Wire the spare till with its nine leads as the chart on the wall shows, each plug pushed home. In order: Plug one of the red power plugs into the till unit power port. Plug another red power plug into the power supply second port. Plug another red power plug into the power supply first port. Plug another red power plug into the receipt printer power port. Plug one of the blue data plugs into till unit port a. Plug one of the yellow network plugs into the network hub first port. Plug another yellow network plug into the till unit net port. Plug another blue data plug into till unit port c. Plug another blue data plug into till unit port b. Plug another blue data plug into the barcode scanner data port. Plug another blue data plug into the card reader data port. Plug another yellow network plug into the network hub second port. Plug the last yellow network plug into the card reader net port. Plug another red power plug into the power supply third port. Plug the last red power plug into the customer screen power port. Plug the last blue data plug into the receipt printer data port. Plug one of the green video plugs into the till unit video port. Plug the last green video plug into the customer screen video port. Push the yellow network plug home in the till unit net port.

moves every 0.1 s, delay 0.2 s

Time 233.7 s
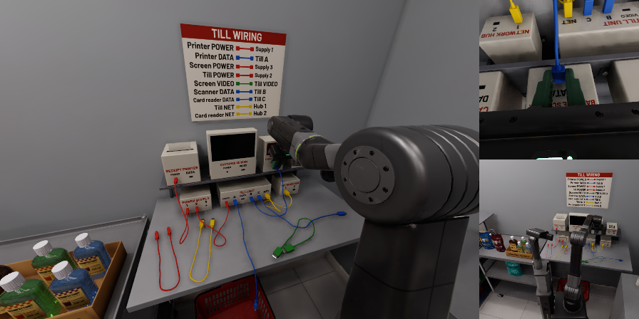C524 R538580410486587548404500472016e545521290 E560524

R500500502
R500500501
hold
hold
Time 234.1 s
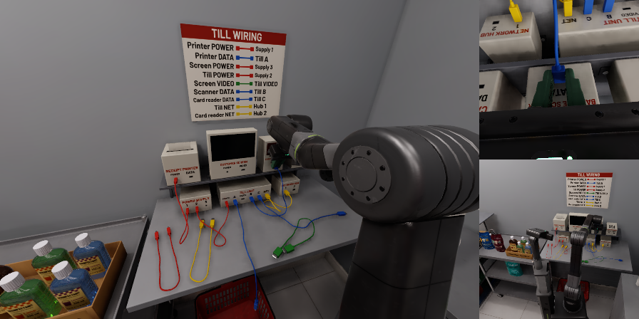C524 R538580410486586548404500472016e545521289 E560524

R500500500500500500500
hold
hold
hold
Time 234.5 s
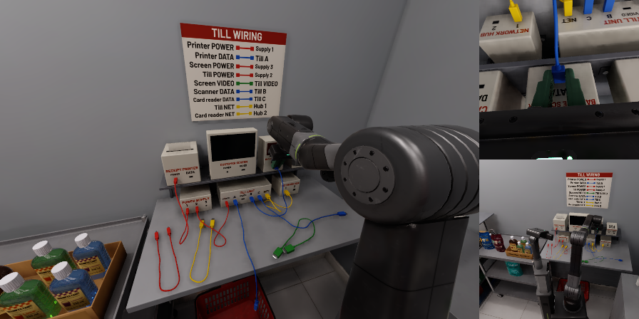C524 R538580409486586548404500472016e545521289 E560524

R501499499
hold
hold
hold
R500499499500500500511
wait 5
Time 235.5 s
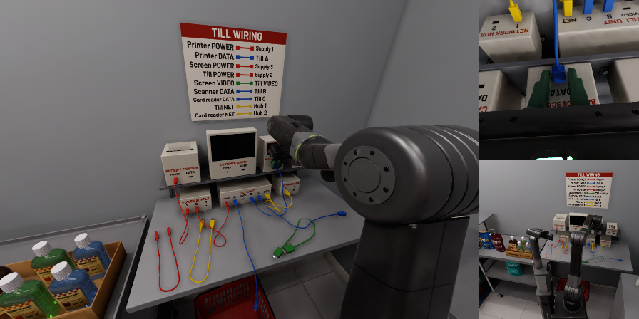C524 R538580409486586548404500472027e545521289 E560524

R502498497
R504491489501501500500
R509485480501504500500
R521484471501512500500
R532491468500520500500
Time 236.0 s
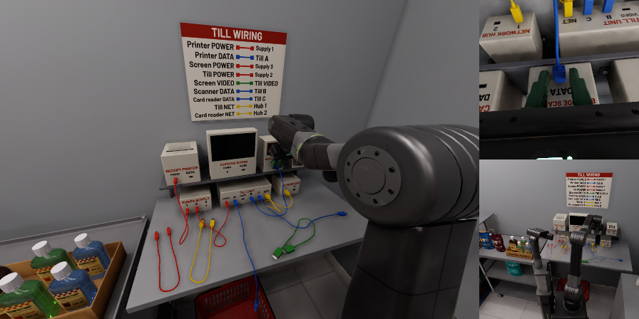C524 R539578407486586549404500472027e545520286 E560524

R539501472500525500500
R541509479500527500500
R539514485499528500500
R537515487499528500500
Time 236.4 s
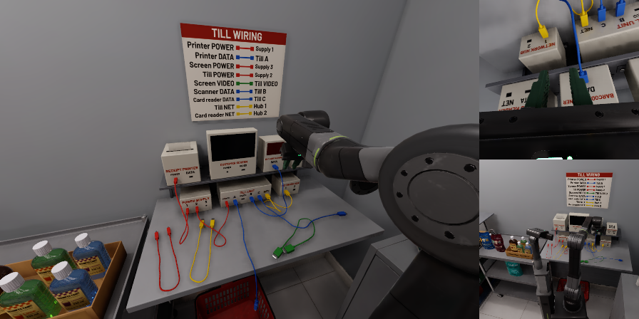C524 R552575396499586551400500499027e548517274 E560524

R536516489500527500500
R535517489500527499500
R534518490499528499500
R533519491499528500500
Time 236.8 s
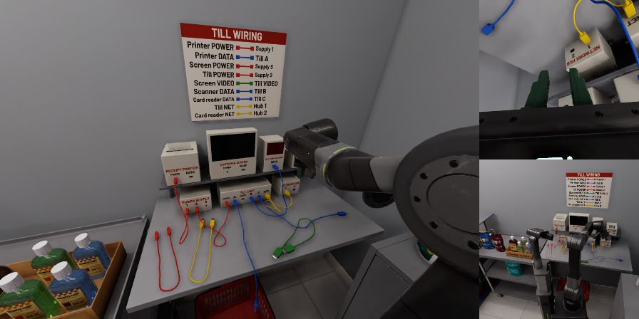C524 R568581390520586547408499540027e548517272 E560524

R533520492500527500500
R533523491500527500500
R533526492500528500500
R533529493500528500500
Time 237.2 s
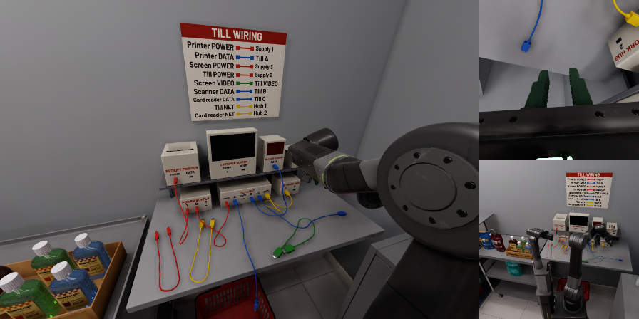C524 R585591386539587532437500578027e549518281 E560524

R531532495500525500500
R528533497500522500500
R521529499500516500500
R513521500500510499500
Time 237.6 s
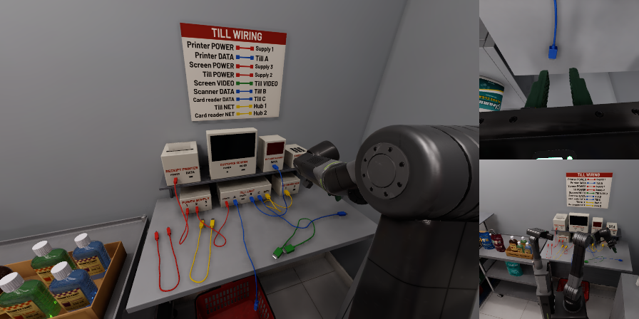C524 R599605384548587514472500596027e552523294 E560524

R506510499500505499500
R501503499
hold
hold
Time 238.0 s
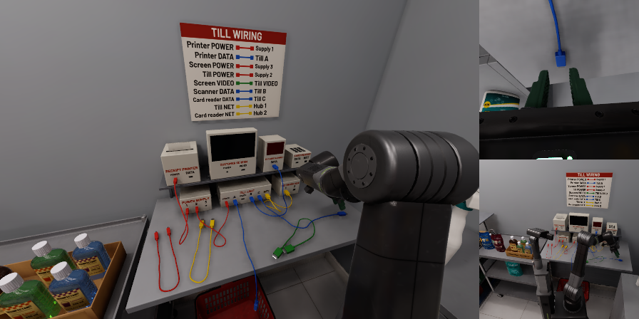C524 R604613384550586507486500599027e554525299 E560524

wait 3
R499498498
hold
R500499499
hold
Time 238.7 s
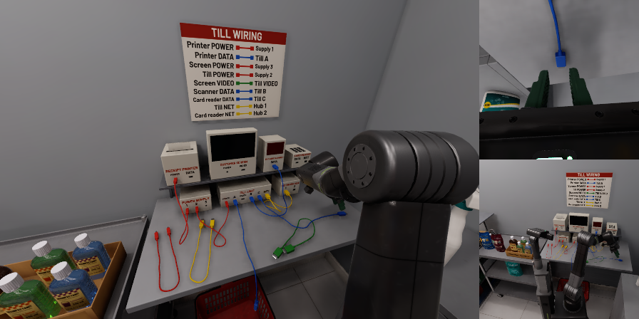C524 R604613384550586507486500599027e553525299 E560524

hold
R503505499
R507513501
R511519502
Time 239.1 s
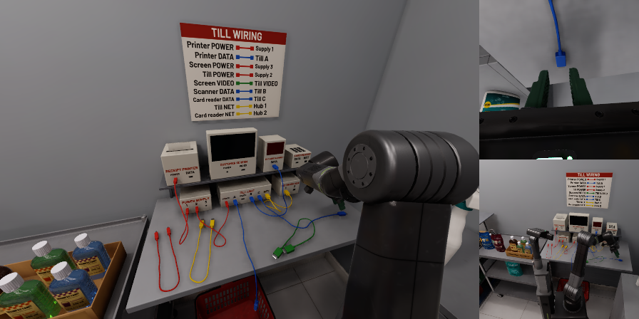C524 R604613384550586507486500599027e554525299 E560524

R513521503
R511519502
R508514501
R505508500
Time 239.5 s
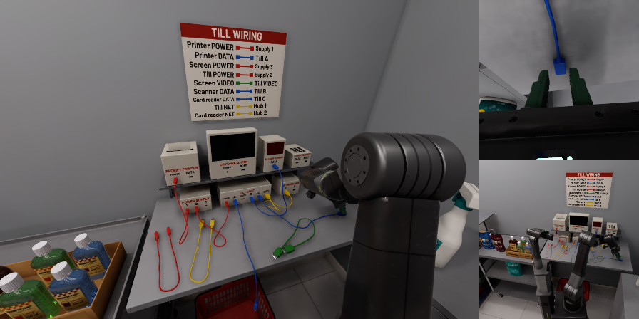C524 R609621385550586507486500599027e556528305 E560524

R502503499
hold
hold
R500499499500500501473
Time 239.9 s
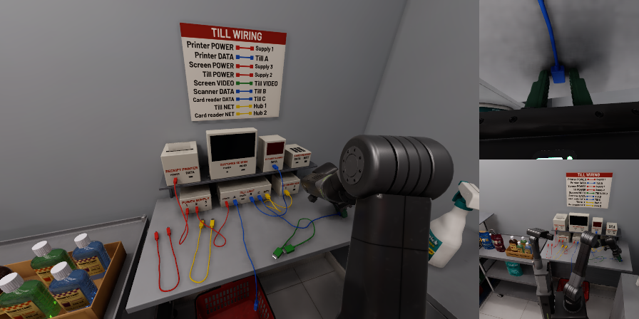C524 R610625386550586507486500599027e557528306 E560524

hold
hold
hold
R500499499
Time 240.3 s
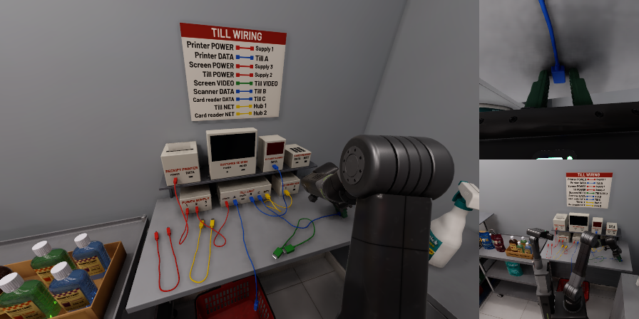C524 R610625386549587507486500599016e557528306 E560524

R498490500501497499500
R495477502501493499500
R490466504500485500500
R486462507500477500500
